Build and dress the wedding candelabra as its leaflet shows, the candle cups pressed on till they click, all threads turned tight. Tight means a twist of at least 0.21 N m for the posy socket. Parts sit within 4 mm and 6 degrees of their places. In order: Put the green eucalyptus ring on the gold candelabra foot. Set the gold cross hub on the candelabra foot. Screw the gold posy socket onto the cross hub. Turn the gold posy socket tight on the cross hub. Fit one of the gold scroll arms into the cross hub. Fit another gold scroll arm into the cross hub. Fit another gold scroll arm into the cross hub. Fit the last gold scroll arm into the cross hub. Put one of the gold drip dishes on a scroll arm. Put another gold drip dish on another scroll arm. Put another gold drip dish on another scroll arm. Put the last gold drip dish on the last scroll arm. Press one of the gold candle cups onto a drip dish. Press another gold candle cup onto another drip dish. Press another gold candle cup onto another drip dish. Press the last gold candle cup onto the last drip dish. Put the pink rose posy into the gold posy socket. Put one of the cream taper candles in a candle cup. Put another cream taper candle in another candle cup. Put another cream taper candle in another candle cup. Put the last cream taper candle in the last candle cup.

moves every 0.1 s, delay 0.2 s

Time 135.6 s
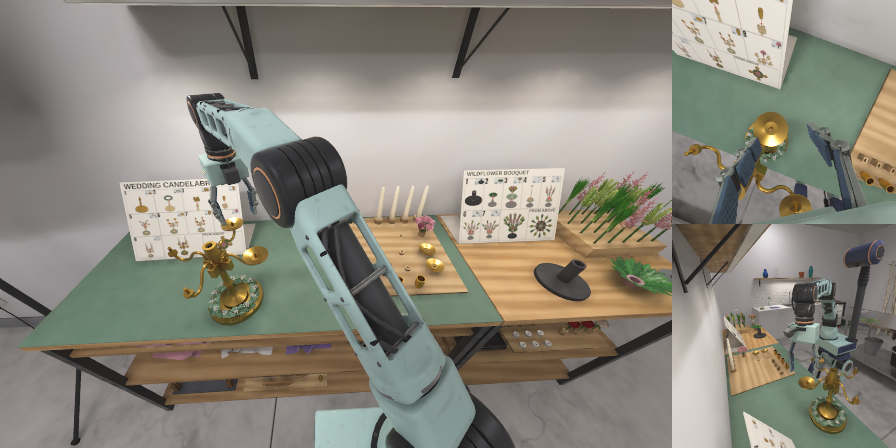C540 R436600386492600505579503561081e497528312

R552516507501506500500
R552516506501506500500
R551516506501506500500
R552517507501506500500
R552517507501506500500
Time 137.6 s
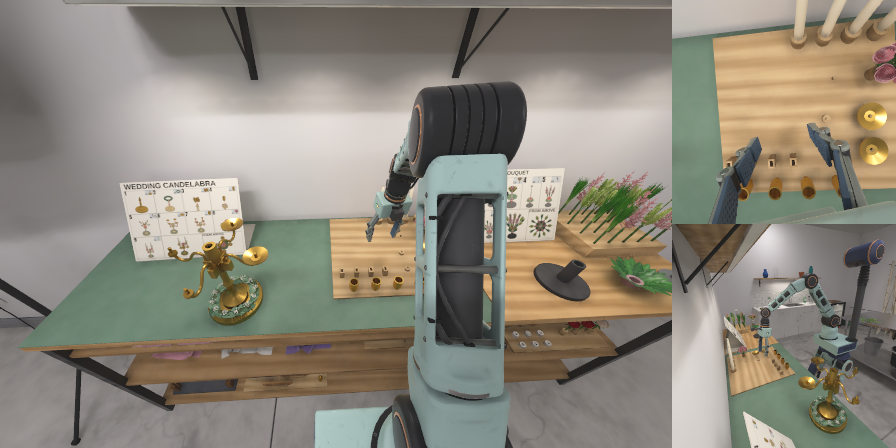C540 R553638401496598517598501520081e539521317

R551517506501506499500
R551517506502506499500
R550517506502506499500
R547515506502505499500
R537512505501504500500
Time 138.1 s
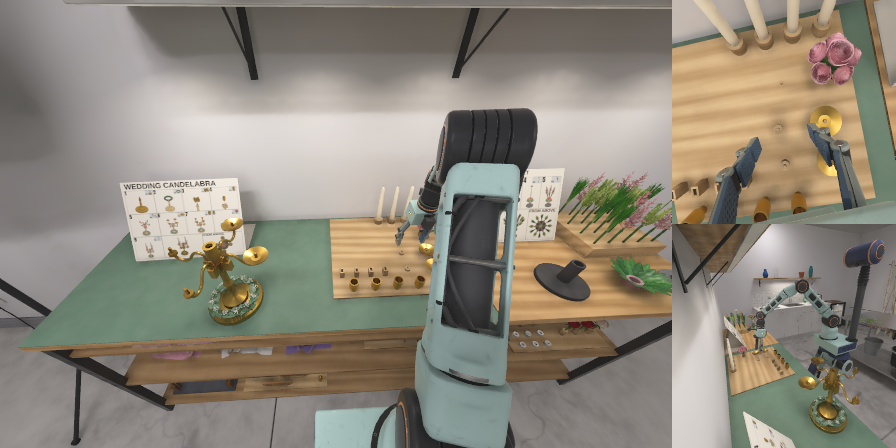C540 R578646404498598519599500510081e552530324

R525508503501503500500
R515505502501502499500
R508503501
R504501501
hold
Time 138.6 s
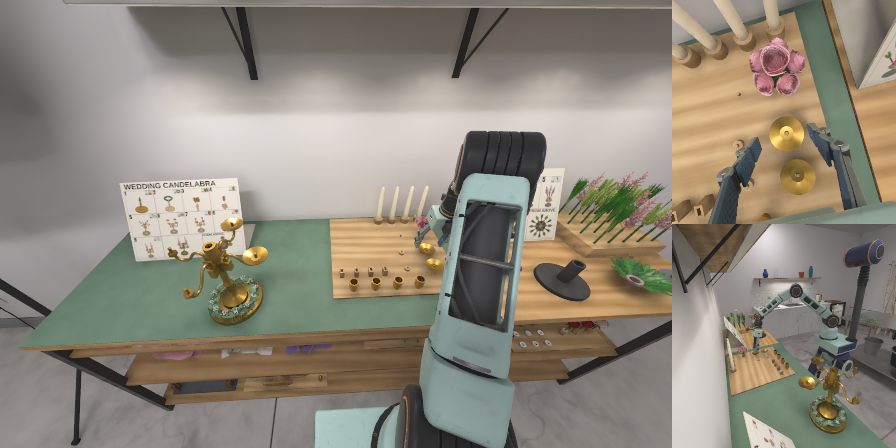C540 R593651406499598521600500505081e559535327

R500500500
hold
hold
R499508500
R498515501e498508507
R498518501
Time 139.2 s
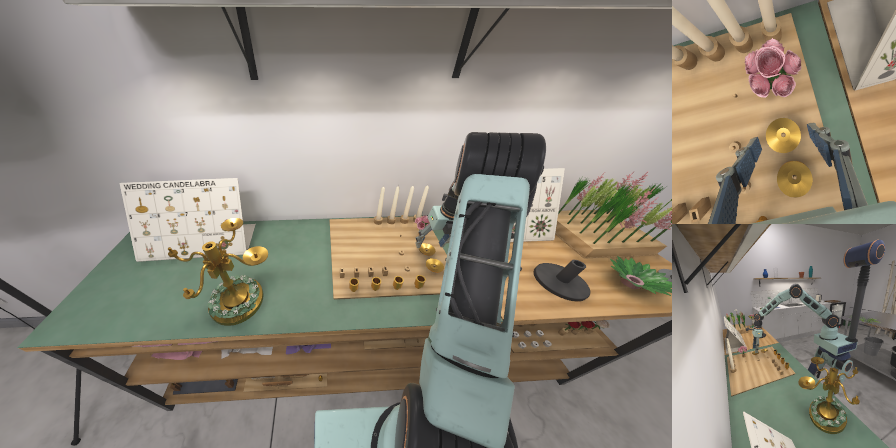C540 R594653406499598521600500504081e559535328

R499515501
R499509500
hold
hold
hold
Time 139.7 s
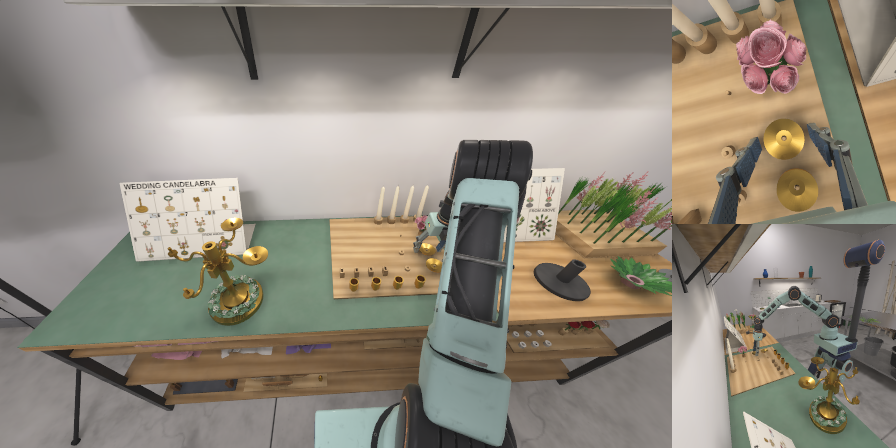C540 R593659406499598521600500504081e559539330

hold
R500500500500500500473
hold
hold
hold
hold
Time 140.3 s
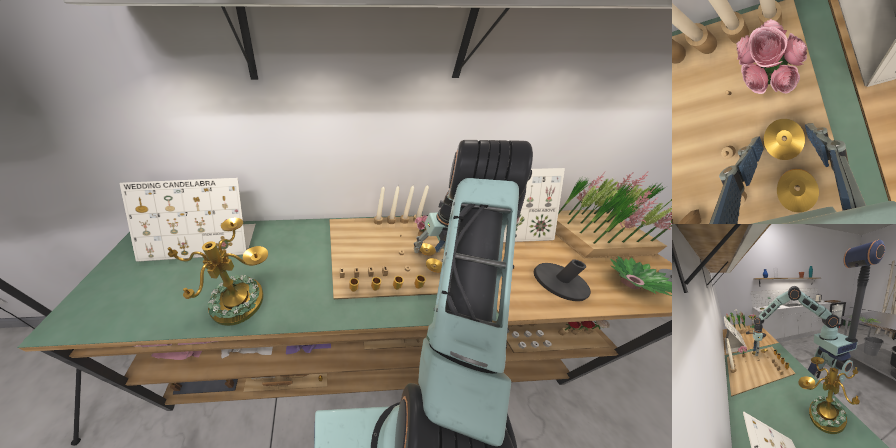C540 R593659406499598521600500504063e559538330

hold
R500498500
R499491500
R496482499
R481477495500497500500
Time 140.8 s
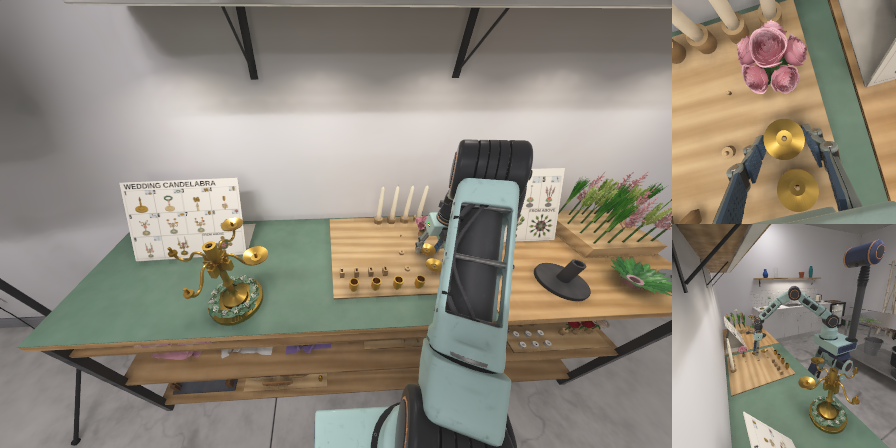C540 R593657406499598521600500504062e558538329

R465475492499494500500
R456476490499493500500
R452477489499493500500
R451479489499493500500
R450480489499492500500
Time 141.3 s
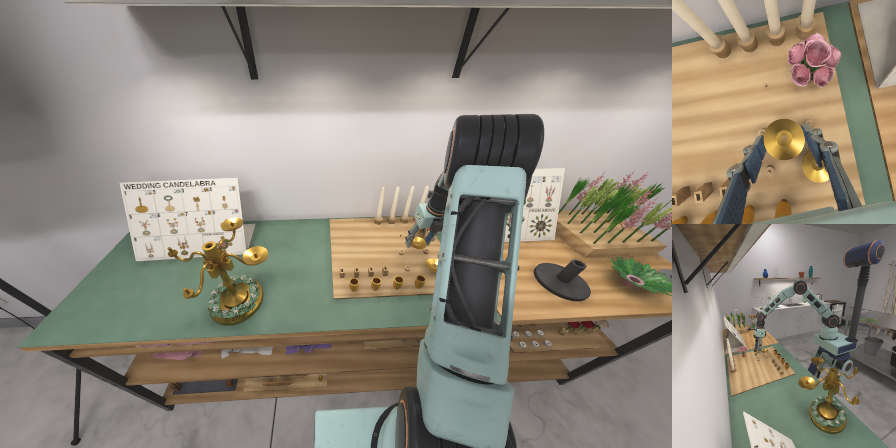C540 R573643401498598521599499515062e548526321

R450480489499492500500
R452481489499493500500
R451481489499492501500
R450481489499492501500
R449480489499492500500
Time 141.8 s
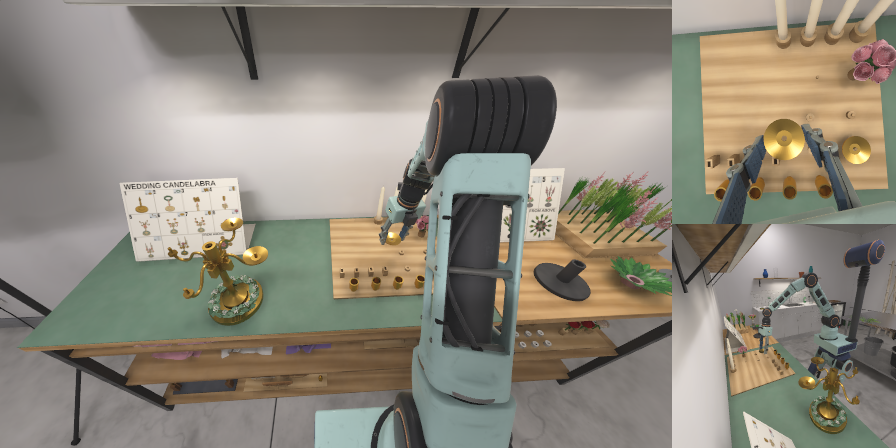C540 R546633395495598519595499530062e537516311

R450480489499492500500
R451481489499493500500
R452481489500493500500
R450480489500492500500
R450480489499492500500
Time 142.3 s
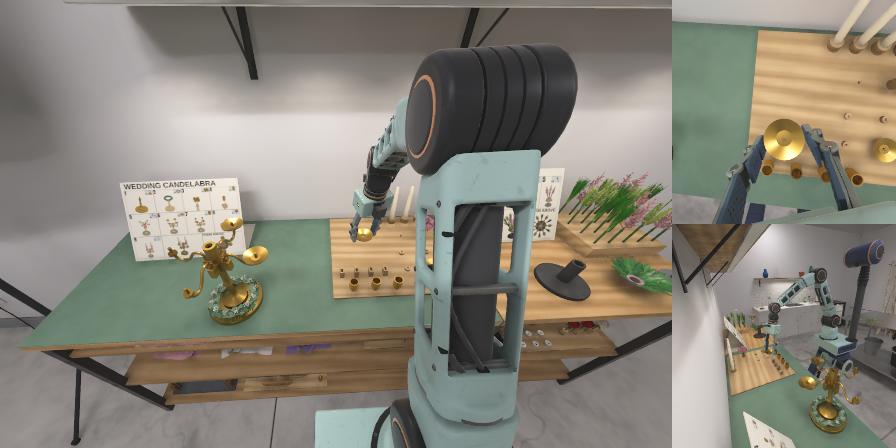C540 R519622389493598518590498543062e529511301

R450480489499492500500
R450481489500492501500
R450481488500492501500
R451480489499492500500
R450480488499492500500
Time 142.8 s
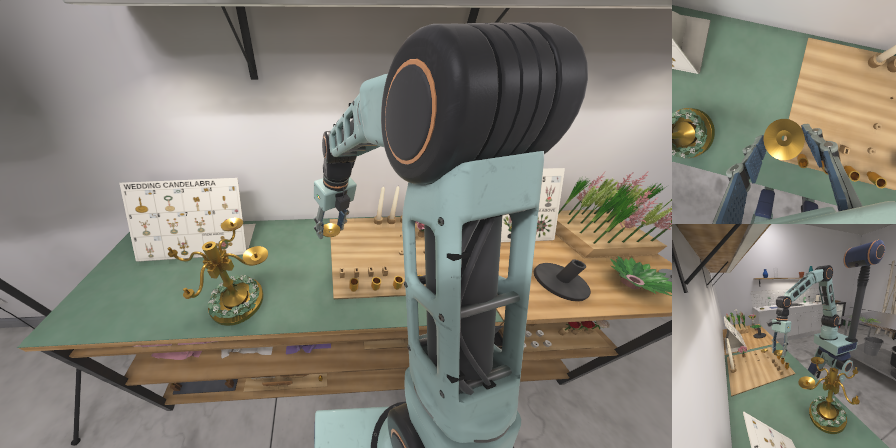C540 R494612384491598517584498555062e524509295

R450481488500493500500
R450481489500493500500
R451481489499492500500
R451482489499492500500
R451482489500492501500
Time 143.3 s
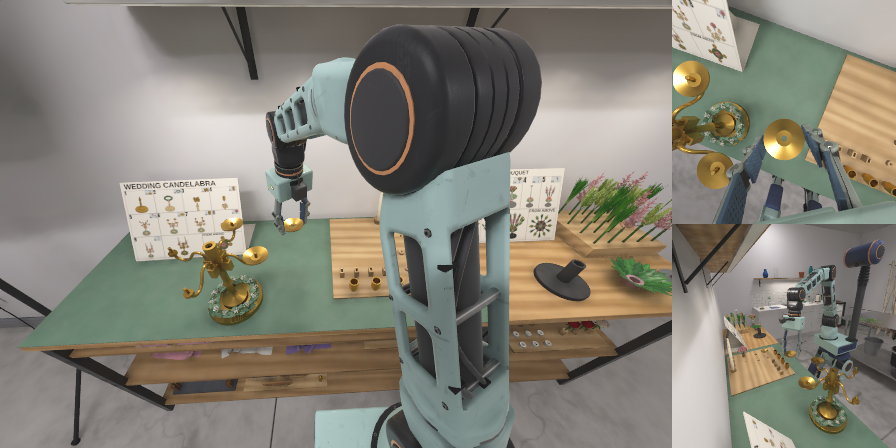C540 R464601377490599514574498567062e517510295

R450483488500493501500
R449485488500493500500e477509505
R447488489500494500500e473512507
R447492490500494500500
R447496490500495500500
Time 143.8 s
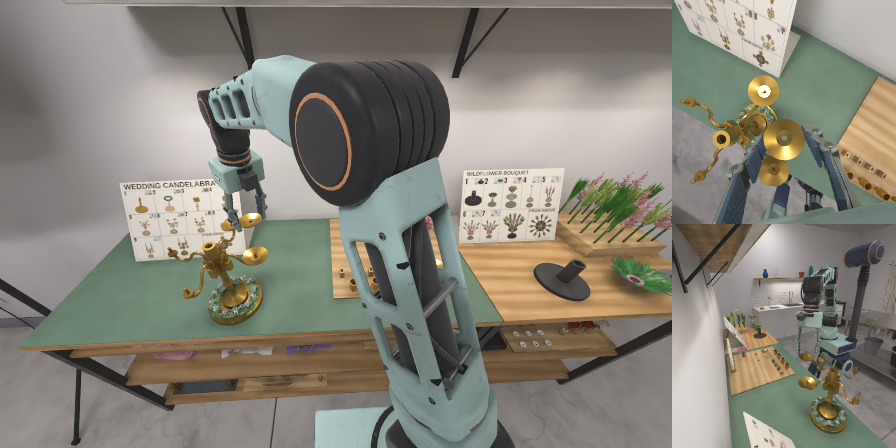C540 R439593372489599512566498575062e505515298

R446499490500496501500
R446503490501497501500
R448506491501497501500
R451508492
R457510493500499501500
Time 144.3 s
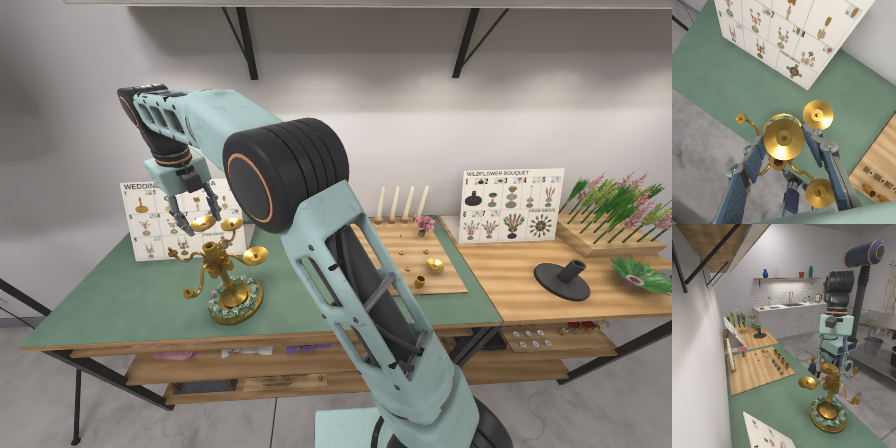C540 R407593366488599511559498580062e487529304

R469509495
R480506497
R489502499
R494501500
R498501499
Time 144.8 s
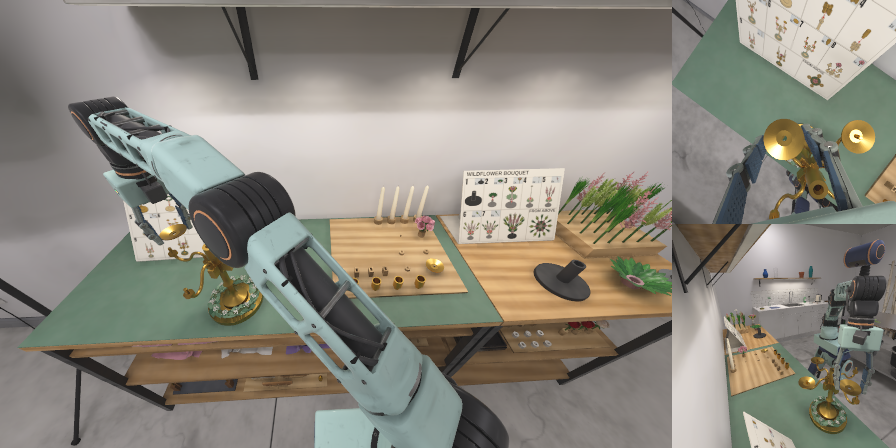C540 R395597364487599512559498581062e475543306

hold
R500499500
hold
hold
R498503495500499499500
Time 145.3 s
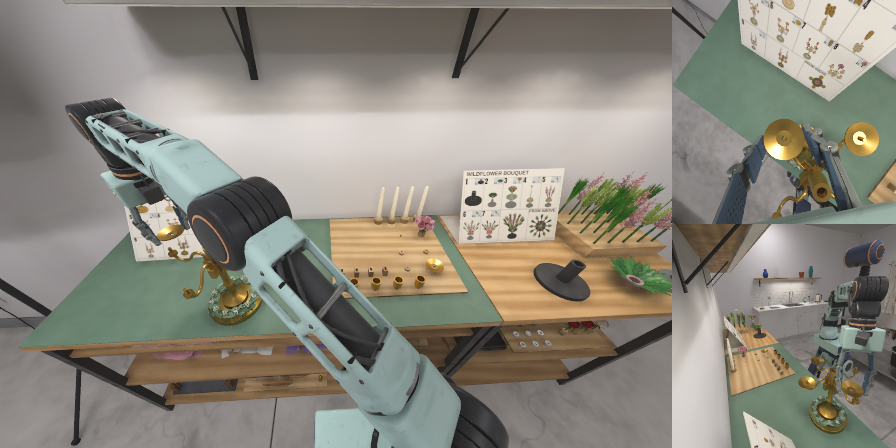C540 R394597364487598511559498581062e474543306

R496507490
R495511487501500499500
R496511488
R497510491501500499500
R499510496
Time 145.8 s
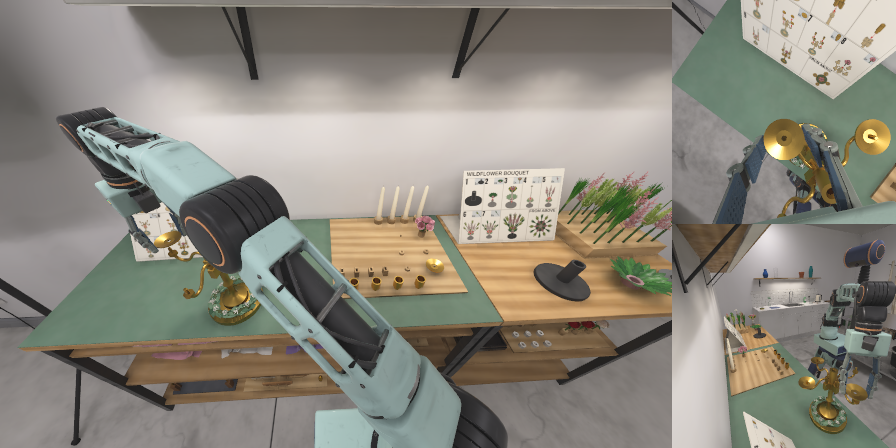C540 R392601359488599512559497581062e474541303

R500509499
R501506500
R500503500
hold
hold
